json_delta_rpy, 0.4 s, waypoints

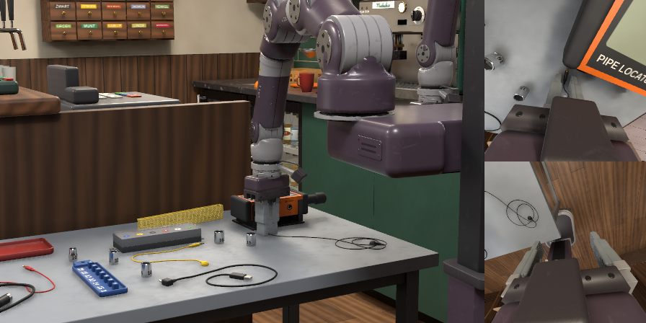R 322 -138 178, 0 0 -100, 0 -100 0, 94. L 504 166 14, 0 0 -100, 34 -94 0, 17. Base. Camera -1064 791 455, 93 -34 -17, -34 -94 -1

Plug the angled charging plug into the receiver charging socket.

{"right": {"position": {"x": 0.8, "y": 0.6, "z": 0.5}}, "left": {"position": {"x": -15.4, "y": 16.2, "z": 40.0}, "rotation": {"roll": 0.0, "pitch": -0.1, "yaw": 0.0}, "grip": 0.22}, "base": {"forward": 0.4, "left": 0.4, "turn_left": 0.0}}
